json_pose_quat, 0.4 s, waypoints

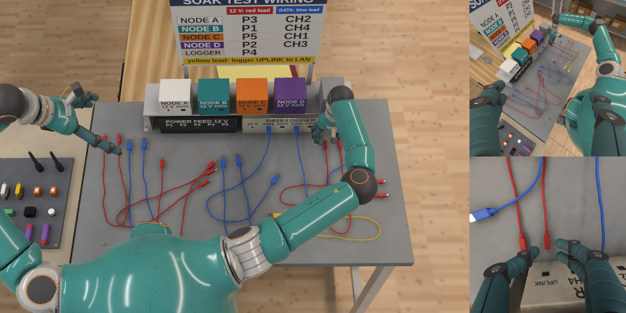R 453 -585 908, 6 3 -100, 20 98 4, 24, tips 0 -21 145, 12 20 147, -12 20 147. L 295 29 1414, 19 -60 -78, -95 -30 0, 126, tips 0 75 145, 12 -74 147, -12 -74 147. Base. Camera -428 -143 2433, 50 -8 -86, -19 -98 -2
{"right": {"position": [0.453, -0.585, 0.908], "rotation": [0.028, 0.100, 0.994, 0.016], "gripper": 0.024, "thumb": [0.000, -0.021, 0.145], "index": [0.012, 0.020, 0.147], "middle": [-0.012, 0.020, 0.147]}, "left": {"position": [0.295, 0.029, 1.414], "rotation": [0.197, 0.760, -0.557, 0.271], "gripper": 0.126, "thumb": [0.000, 0.075, 0.145], "index": [0.012, -0.074, 0.147], "middle": [-0.012, -0.074, 0.147]}, "base": [0.000, 0.000, 0.000]}

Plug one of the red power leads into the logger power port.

{"right": {"position": [0.451, -0.583, 0.874], "rotation": [0.028, 0.094, 0.995, 0.016], "thumb": [0.000, -0.020, 0.145], "middle": [-0.012, 0.020, 0.146]}}
